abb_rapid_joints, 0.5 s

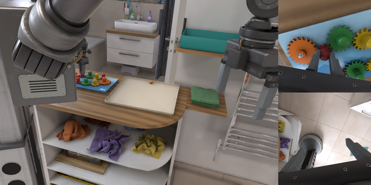R joints -30 137 33 101 -74 37 132, 476 -436 414, 0 0 -100, 0 -100 0, 110. L joints 68 105 -109 97 -49 1 -68, 173 694 53, 0 0 -100, 50 -87 0, 25. Torso joints 791. Base. Camera 140 -755 619, 28 85 -45, 96 -28 6
T_ROB_R: MoveAbsJ [-29.8,137.2,33.2,101.0,-74.4,37.4,132.1], vmax, fine, tool0;
T_ROB_R: g_MoveTo 110.0;
T_ROB_L: MoveAbsJ [67.6,104.5,-109.3,97.0,-48.5,0.7,-68.2], vmax, fine, tool0;
T_ROB_L: g_MoveTo 24.7;
Set_torso [791.4];
Set_base [0.0,0.0,0.0];

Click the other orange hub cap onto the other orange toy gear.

T_ROB_R: MoveAbsJ [-29.8,137.2,33.2,101.0,-74.4,37.3,132.0], vmax, fine, tool0;
T_ROB_L: MoveAbsJ [67.6,105.3,-107.6,97.6,-50.2,0.9,-68.4], vmax, fine, tool0;
T_ROB_L: g_MoveTo 37.7;
